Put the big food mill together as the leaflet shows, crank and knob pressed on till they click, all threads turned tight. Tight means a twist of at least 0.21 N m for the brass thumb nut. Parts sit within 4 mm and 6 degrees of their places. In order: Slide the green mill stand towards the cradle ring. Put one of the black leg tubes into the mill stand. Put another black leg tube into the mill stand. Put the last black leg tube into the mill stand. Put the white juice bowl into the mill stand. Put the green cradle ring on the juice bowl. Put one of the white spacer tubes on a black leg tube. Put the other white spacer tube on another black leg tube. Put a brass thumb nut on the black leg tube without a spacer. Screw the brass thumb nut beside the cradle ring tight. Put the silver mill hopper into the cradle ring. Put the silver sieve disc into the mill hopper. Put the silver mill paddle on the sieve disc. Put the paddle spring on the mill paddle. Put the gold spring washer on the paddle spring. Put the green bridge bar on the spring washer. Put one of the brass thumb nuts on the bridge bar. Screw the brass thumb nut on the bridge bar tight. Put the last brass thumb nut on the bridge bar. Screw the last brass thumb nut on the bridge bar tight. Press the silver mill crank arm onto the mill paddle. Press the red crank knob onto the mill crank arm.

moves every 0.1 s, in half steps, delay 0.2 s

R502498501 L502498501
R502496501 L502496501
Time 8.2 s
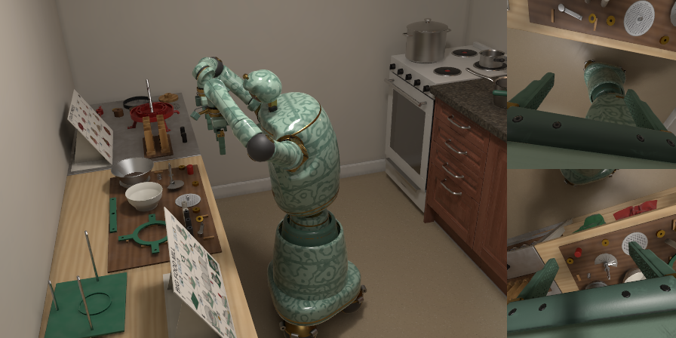C528 R433722778500600500516500401110e438683849 L451714706500600501483499599110e489692654

R504488501e504488499 L504488501e508486502
R504476501e508476500 L504476501e513470504
R506464500499500502500e513464500 L506464502499500502500e517458505
R504456499e517458499 L506456502e517452507
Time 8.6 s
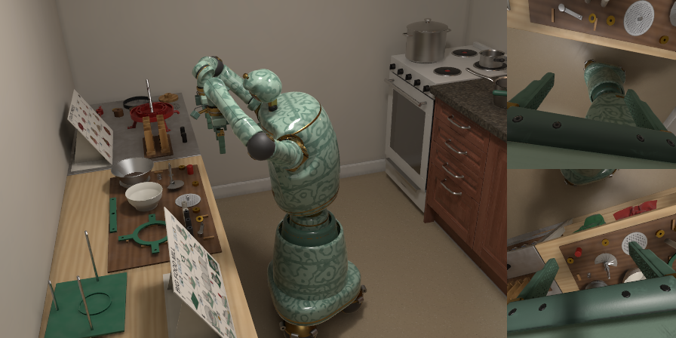C528 R433720778500600500516500401110e438682849 L451712706500600501483499599110e489691654

R502448501e521452498 L502448501e518446510
R502444501e521450498 L500444500e519442512
R502450501e520454498 L502450501e520444510
R502456501e515458498 L504456501e520448508
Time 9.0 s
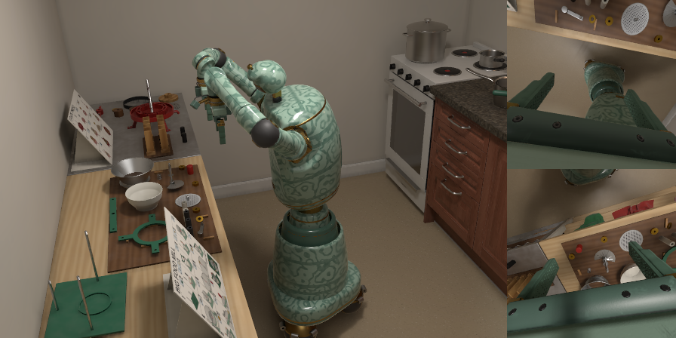C528 R434710778499600500516500401110e442673849 L452702706499600501483499598110e493681656

R500458500e515458498 L502458501e520446508
R500456500e515454498 L500456500e524440511
R502456501e515454498 L502456501e526436512
R502456501e515454498 L502456501e529432515
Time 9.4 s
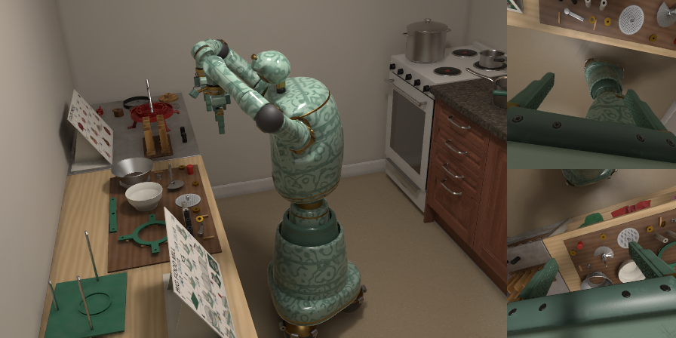C528 R434700778499600500516500401110e446663848 L452693706499600501483499598110e497669658

R500454500e515454498 L500456500e535424521
R500454500e515456498 L502454501e541420525
R500460500e513458498 L506454502499500502500e536430519
R500460500e511458497 L510450501499500504500e529442513
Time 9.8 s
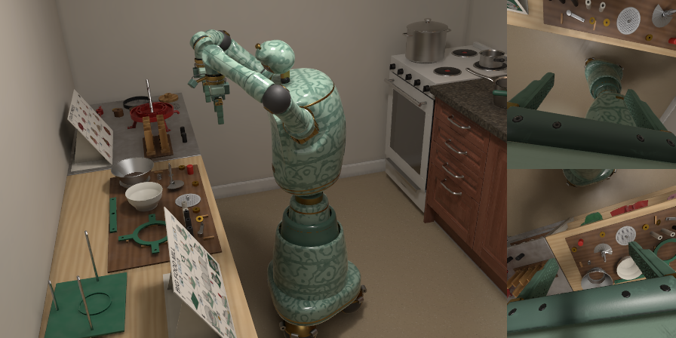C528 R434691778499600500516500401110e449653848 L452683706499600501483499598110e503654661

R500458500e511458499 L514448502501500504500e525448506
R500456500e511456497 L516444503501500504500e524450505
R500458500e511456497 L516444503499500504500e522452504
R500458500e511456497 L516444503499500504500e520452504
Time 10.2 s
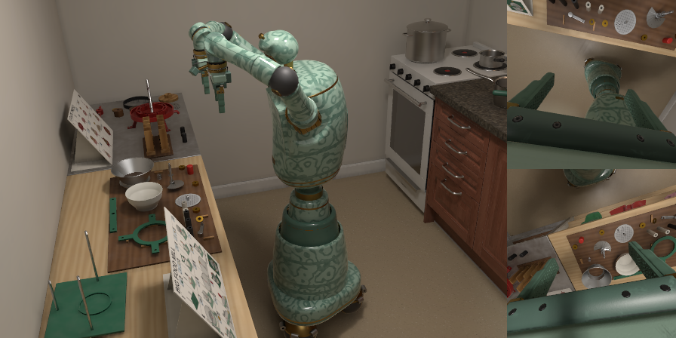C528 R434682778499600500516500401110e452644847 L454673707497600501483498598110e510641664

R500456500e511456497 L514446502499500504500e520452502
R500458500e509456497 L514448502499500504500e518454501
R500464500e507460498 L512456502e515456500
R498474499e504468499 L510468501499500502500e511464497
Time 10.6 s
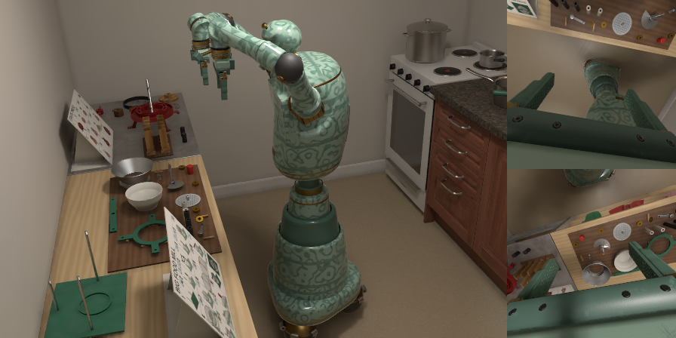C528 R434673778499600500516500401110e454635847 L458661707494600500483499598110e514630665

R498486499501500498500e502480499 L506480502e507480498
hold
hold
hold
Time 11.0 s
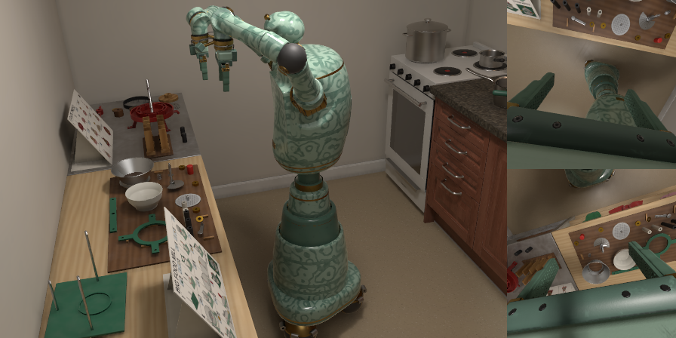C528 R433669778500600500516500401110e455628846 L459655707493600500483499598110e517623665

hold
hold
B501502501
B503509507
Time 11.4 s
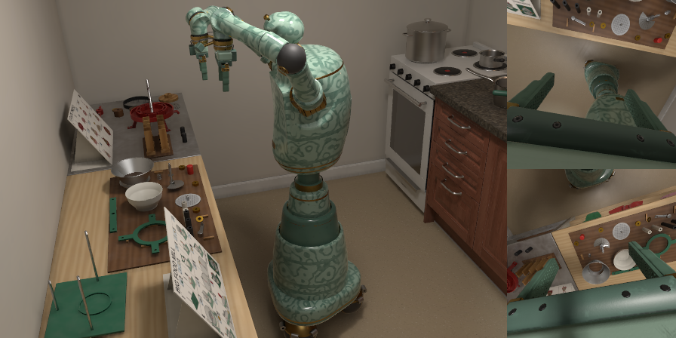C528 R433669778500600500516500401110e455628846 L459655707493600500483499598110e516623665

B506521517
R500500492500500500500 B509535526
B512546534
B514553540
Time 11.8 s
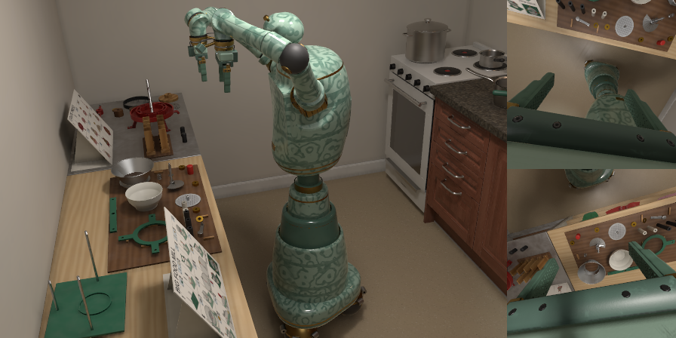C528 R433669770500600499519499402110e453628840 L461655701493600499480499598110e518623661

R501498496 B515558544
B515559545
B515558544
B514553540
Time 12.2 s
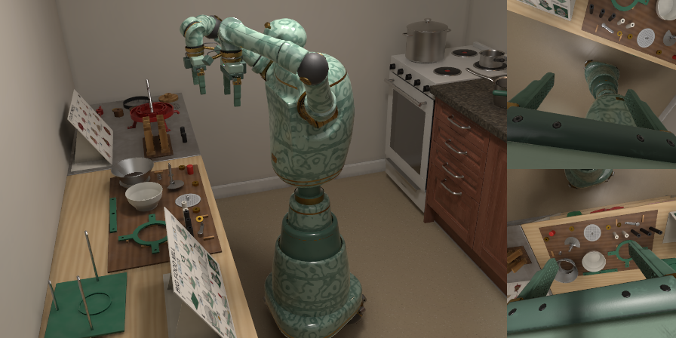C528 R433669733500600500531500405110e445628808 L469655667493600499468499595110e530623637

B513546534
B510536527
B506524518
B503511508
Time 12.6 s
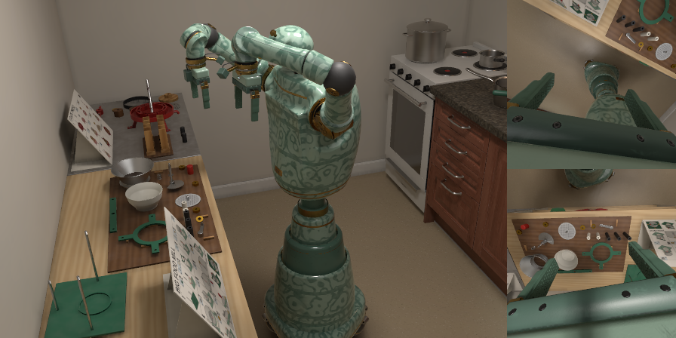C528 R437669698500600500542500409110e441628773 L481655637493600498458498591110e546623614

B503505505
B506509508
B511517515
B516526522
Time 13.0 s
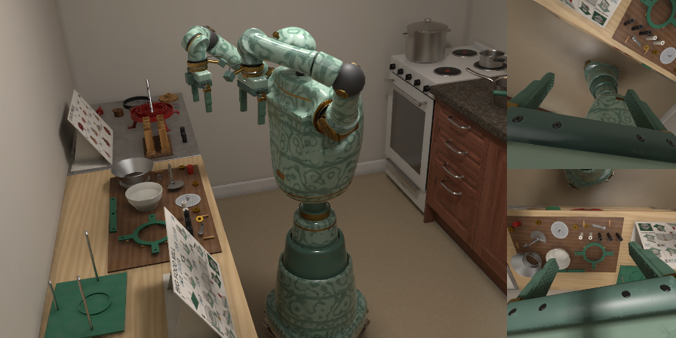C528 R439669692500600499544500410110e440628763 L484655631493600498455499589110e551623607

B520533528
B523537532
B525540535
B526543537
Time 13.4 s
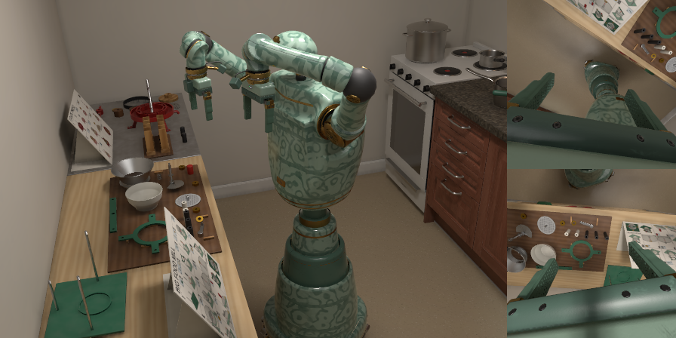C528 R440669670500600500550500414110e437628745 L489655613493600497449499586110e557623597

B527544537
B526542536
B524540534
B522536531
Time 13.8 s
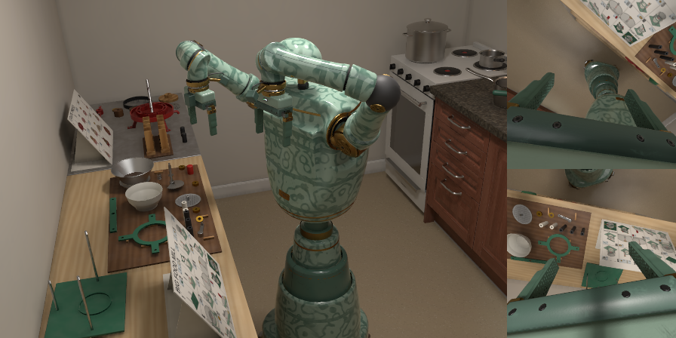C528 R444669639500600500559500419110e434628714 L500655588494600497440499580110e568623578

B519530526
B514523520
B510516514
B505508507
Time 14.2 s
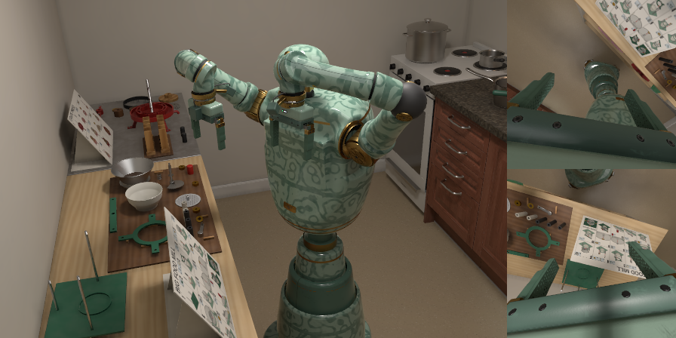C528 R451669614500600500566500425110e433628686 L510655568494600496433499575110e580623564

B503503503
B504503504
B508507507
B512511512
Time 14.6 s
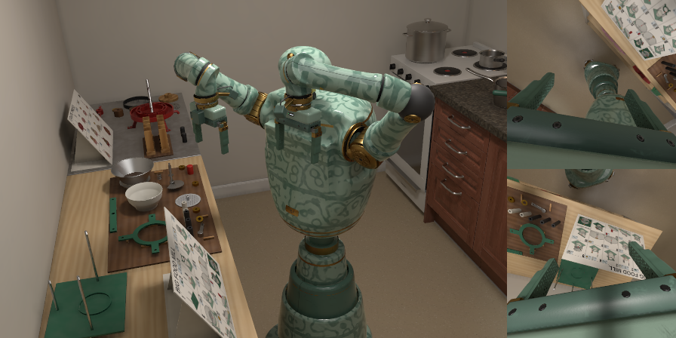C528 R452669609500600500567500426110e434628678 L513655564494600496432499573110e584623560

B516514516
B519517519
B522519521
B525521523
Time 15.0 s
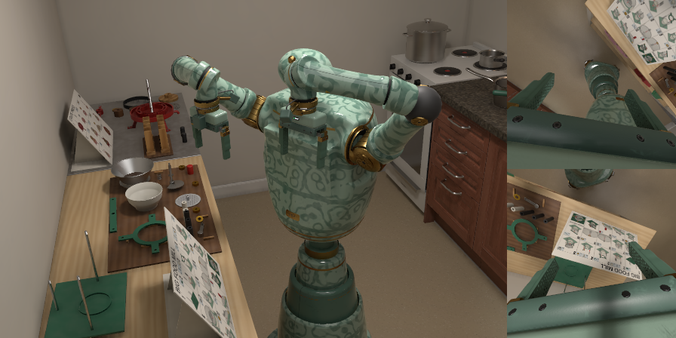C528 R454669598500600500570500429110e433628669 L516655555494600496429499570110e586623555

B527523526
B527525527
B528525528
B528525528
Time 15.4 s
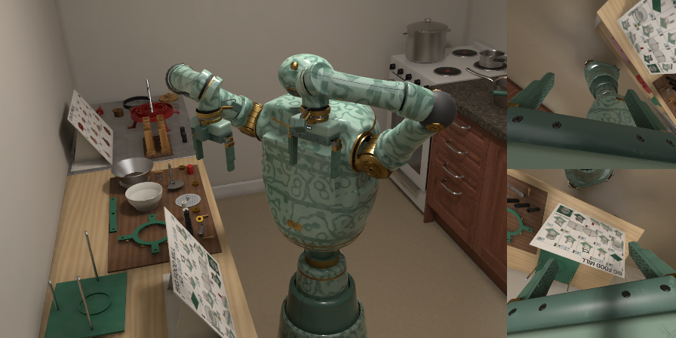C528 R457669578500600499575500434110e431628648 L522655540495600495424499565110e592623545

B528525528
B527524526
B526523525
B523521523
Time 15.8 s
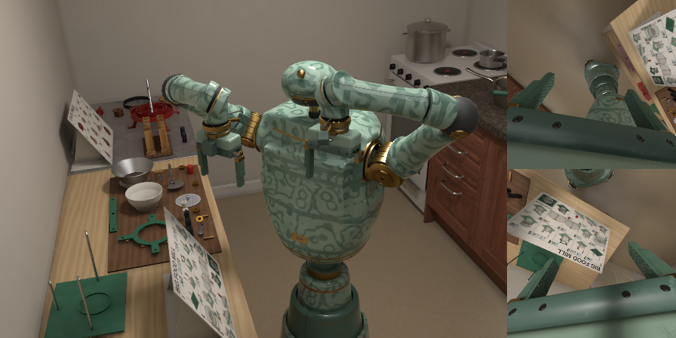C528 R464669556500600500580500440110e432628623 L531655523495600495419499559110e601623534

B521518520
B518515517
B514513514
B510510511
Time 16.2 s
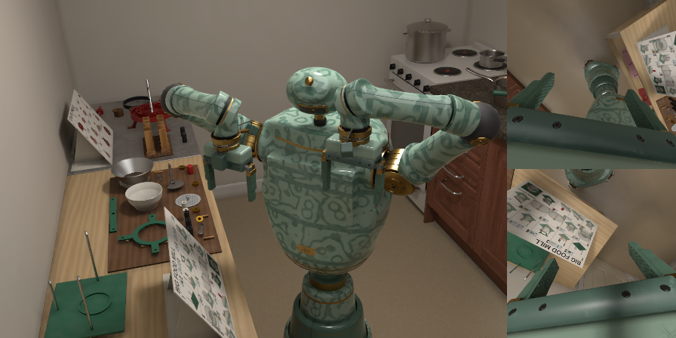C528 R470669539500600500584500446110e434628603 L540655510495600495415499553110e609623525

B507506507
hold
hold
hold
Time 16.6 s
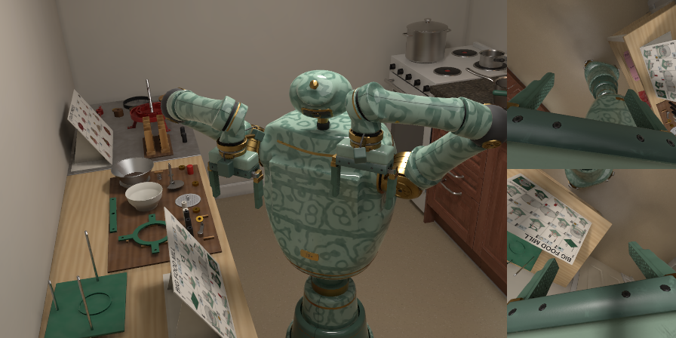C528 R473669531500600500586500448110e436628593 L544655505495600495414499551110e613623521

hold
L502500499
hold
hold
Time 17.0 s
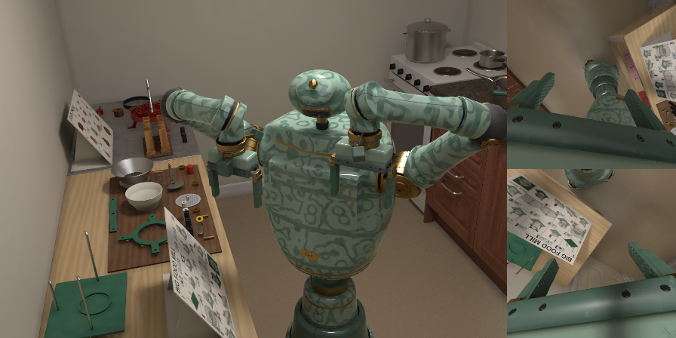C528 R473669532500600499585500448110e436628593 L543655505495600494414499551110e613623521

hold
hold
hold
hold
R499500502500502500500
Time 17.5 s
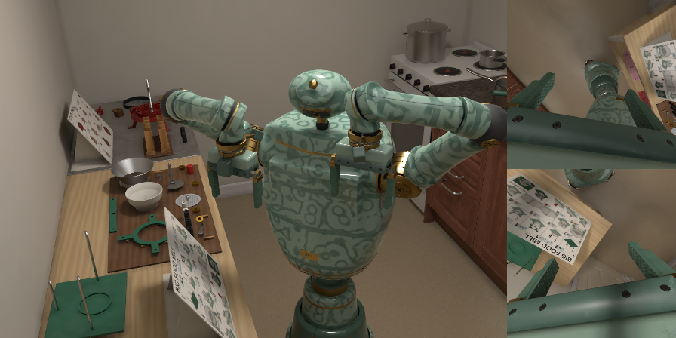C528 R473669532500600500585500448110e436628593 L543655505495600494414499551110e613623521

R496500501500506500500
R492500498499512498500
R487502496499520498500
R481502494499528498500
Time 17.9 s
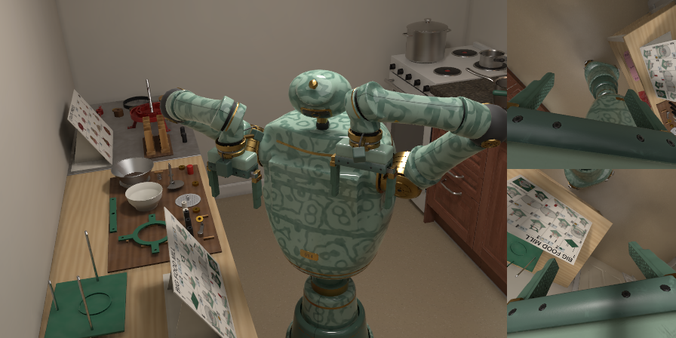C528 R472669532500600499584500446110e435628593 L543655505495600494414499551110e613623521

R477504493497536495500
R473506494497542495500e478520504
R467508492498550493500e474524505
R463510491498556493500e473524506
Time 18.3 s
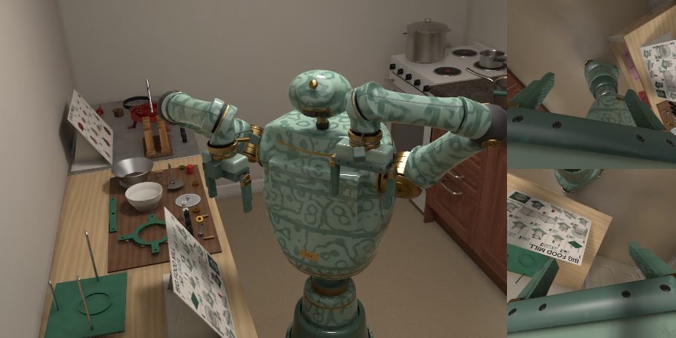C528 R468670530503600497569496428110e433630594 L543655505495600494414499551110e613623521

R459510492500562492500e472526508
R452514492500568492500
R446516492501574490500
R441520495502580488500
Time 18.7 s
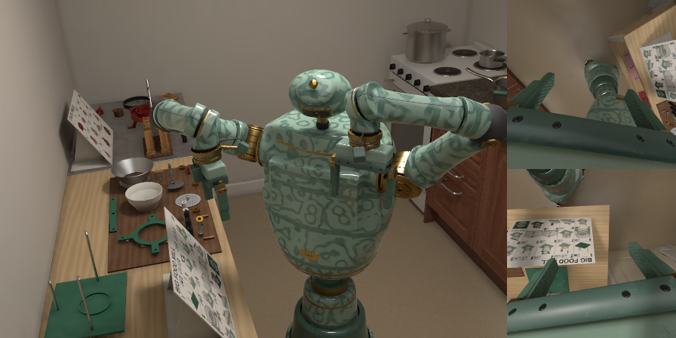C528 R460672528507600495533493406110e427635595 L543655505495600494414499551110e613623521

R439522496503586489500e468536517
R435526499505590489500e468540517
R431528500506594487500e467542519
R426532503508598486500
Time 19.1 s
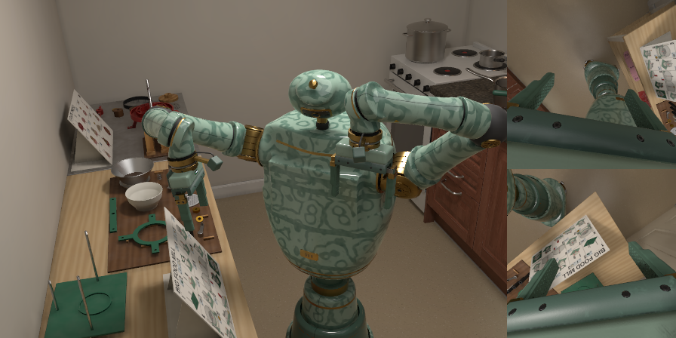C528 R447677527511599491473494404110e421642598 L543655505495600494414499551110e613623521

R422536508508602486500
R421540514510604486500
R419542517513606485500
R418546521513608485500
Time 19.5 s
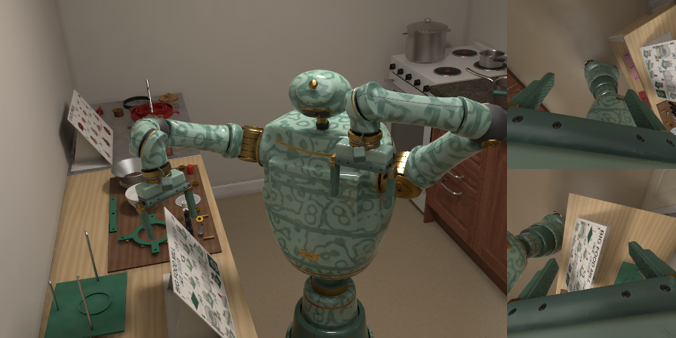C528 R431684528514598487416505447110e414650603 L543655505495600494414499551110e613623521

R419548528512610487500
R417548533514610488500e478542539
R419548538515610486500e480542538
R420552543517608486500e483540537
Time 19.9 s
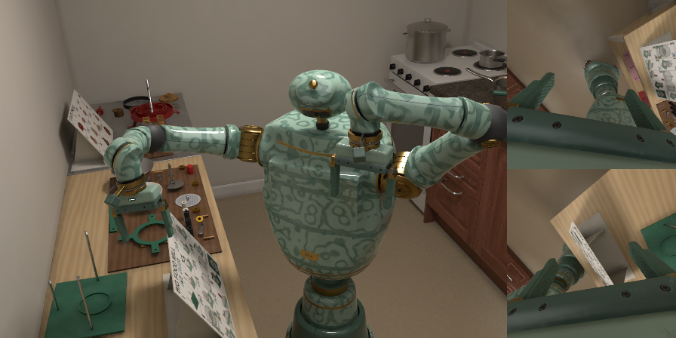C528 R413694533514598485404517524110e409658611 L543655505495600494414499551110e613623521

R421552547516608488500
R426550551516606490500
R429548554515602492500
R432548559514598494500
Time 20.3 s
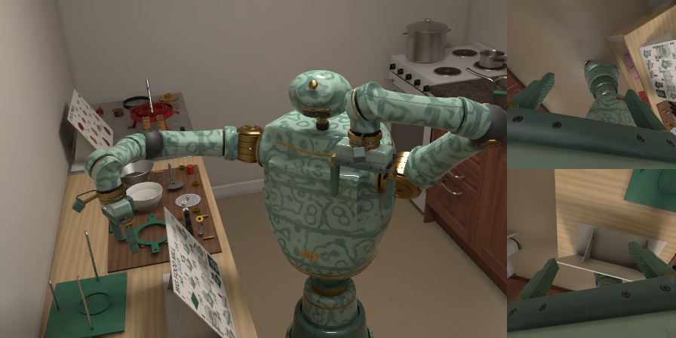C528 R396705543512598486453518586110e405667619 L543655505495600494414499551110e613623521

R438546561514596494500
R442542562514592494500
R446538561512588495500
R452536561511582497500
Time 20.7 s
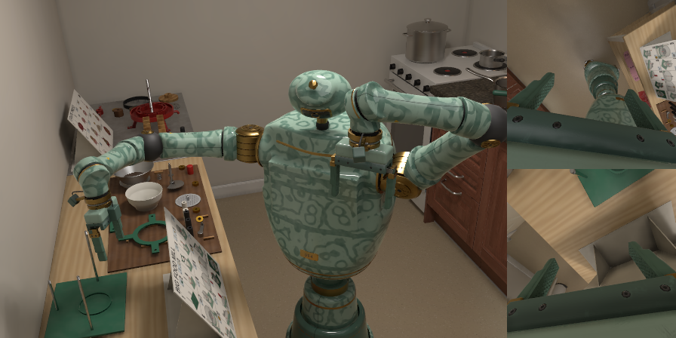C528 R382716555508599489523509597110e403673628 L543655505495600494414499551110e613623521

R457532560511576499500
R462528557510568501500
R465524554510562501500
R471522548508556500500
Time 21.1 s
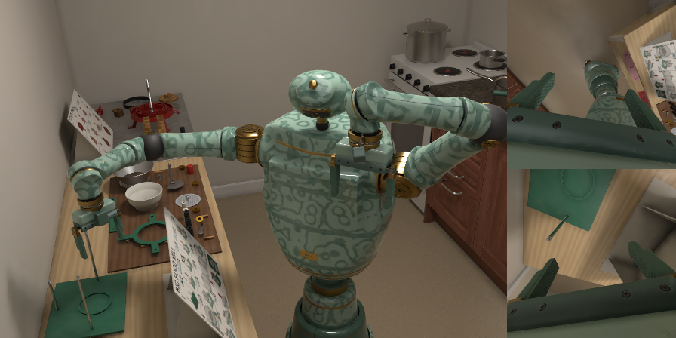C528 R372723568504600493573502568110e403676635 L543655505495600494414499551110e613623521

R475518542506548502500
R478514537506542502500
R482510532506534502500
R488510526504526501500
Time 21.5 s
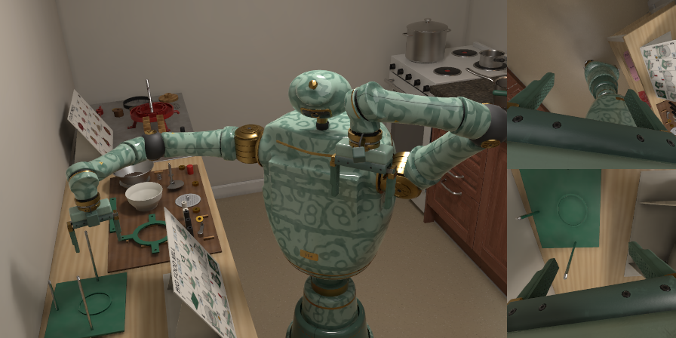C528 R366728578501600497594500535110e403678641 L543655505495600494414499551110e613623521

R493506517502516501500
R497502510502510501500
hold
hold
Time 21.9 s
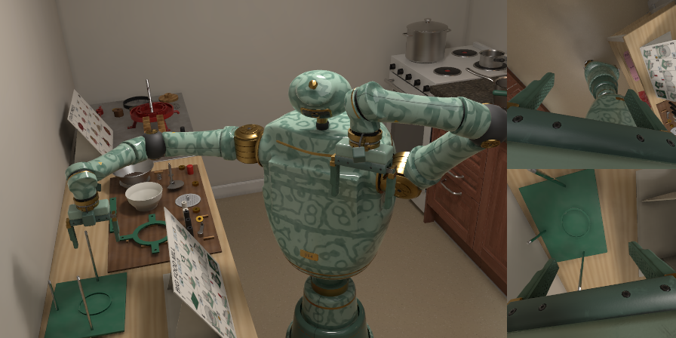C528 R364729583500600499598500519110e404679643 L543655505495600494414499551110e613623521

hold
R500532500
R499568502499498502460
R497606503500498500460
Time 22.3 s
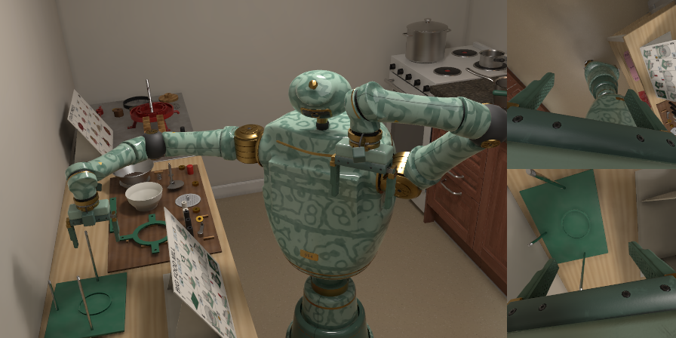C528 R363730583500600500599500517110e404679643 L543655505495600494414499551110e613623521

R496628505500500500460
R496642505501500502463
R496640505
R498618506499498502500
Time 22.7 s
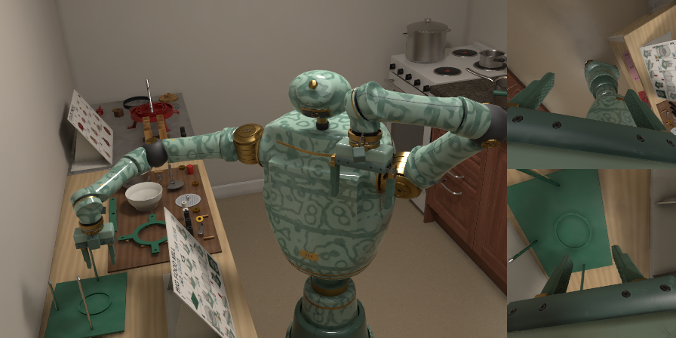C528 R363754584500600501598500518047e404686643 L543655505495600494414499551110e613623521

R499586504
R499546502
hold
R500500500
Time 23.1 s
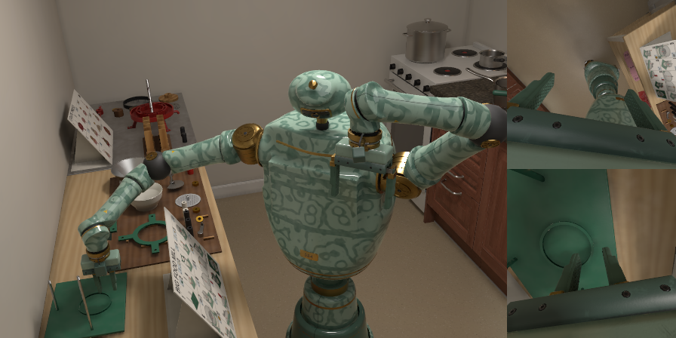C528 R362776585499600501598501519034e405695638 L543655505495600494414499551110e613623521

hold
R500502500
R500512500
R501524502
R501534502
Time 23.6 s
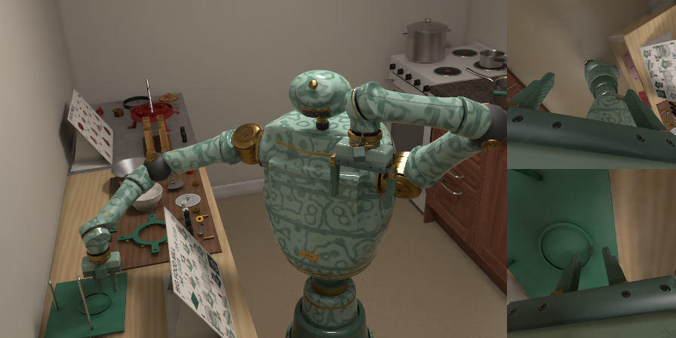C528 R362777585499600501598501519034e405696638 L543655505495600494414499551110e613623521

R501538502
R501532502
R500522500
hold
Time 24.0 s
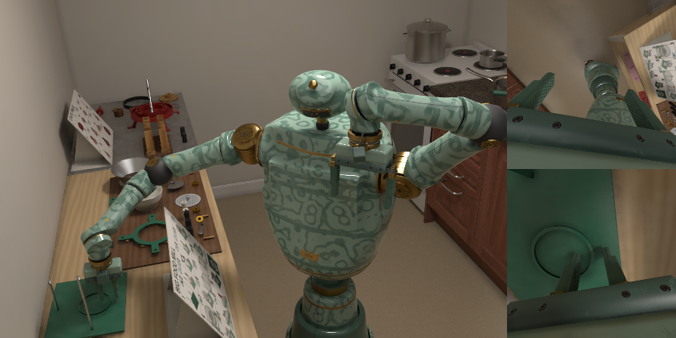C528 R362784586499600501598501519034e406700636 L543655505495600494414499551110e613623521

hold
hold
R500500500500502500466
hold
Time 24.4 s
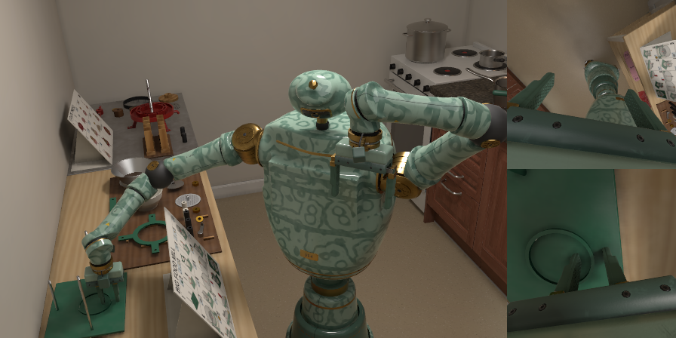C528 R362787585499600501598501519034e407701634 L543655505495600494414499551110e613623521

hold
R500498500
R500498500500498500500
hold
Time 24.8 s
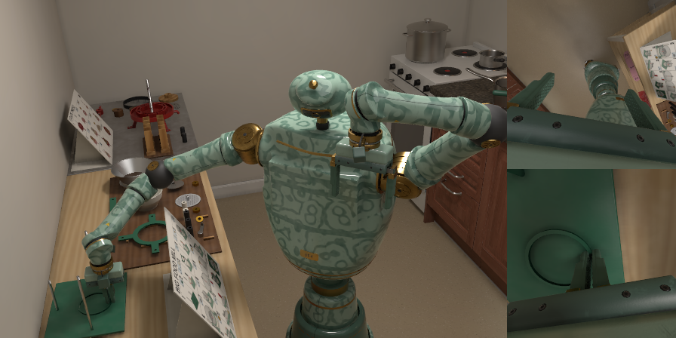C528 R363787585499600501598501518006e407701634 L543655505495600494414499551110e613623521

hold
R506498502
R511498503
R524498505
R535498509
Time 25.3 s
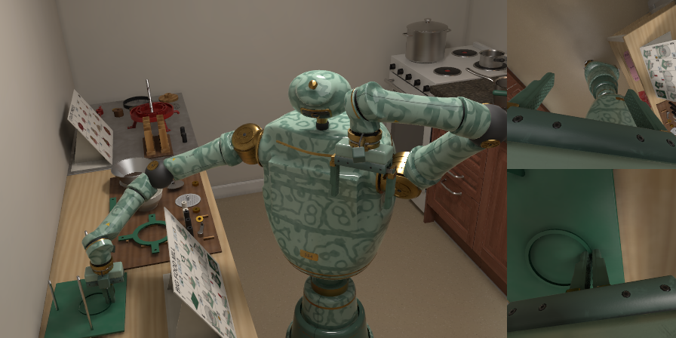C528 R363787585498600501598501518006e407701635 L543655505495600494414499551110e613623521

R545498509
R549498511
R549498511
R547498510
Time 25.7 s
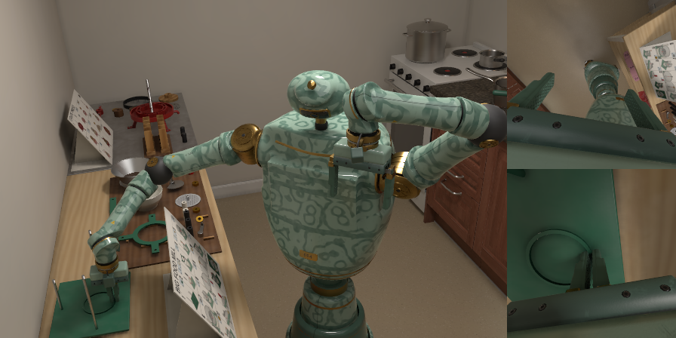C528 R366787586497600500598503518006e406700639 L542655505496600495414499551110e613623521

R538498507
R531498507
R524498505
hold
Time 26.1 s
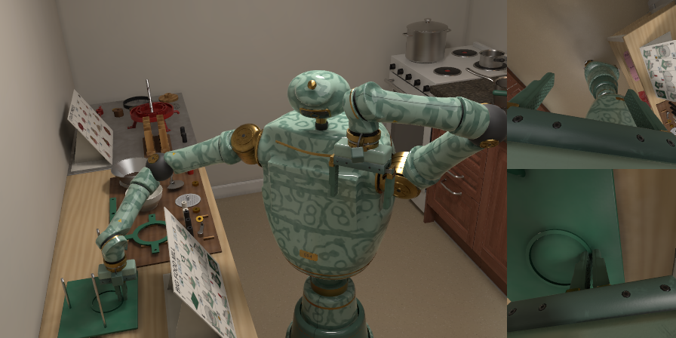C528 R372787588498600500598502519006e407699643 L543655505496600494414499551110e613623521

hold
hold
R510498501501500498539
hold
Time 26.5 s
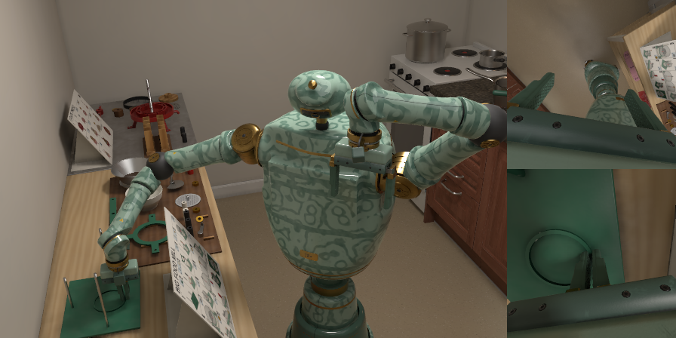C528 R374787588498600500598502519006e407699644 L543655505495600494414499551110e613623521

hold
hold
R499496502
R500470508500502500500
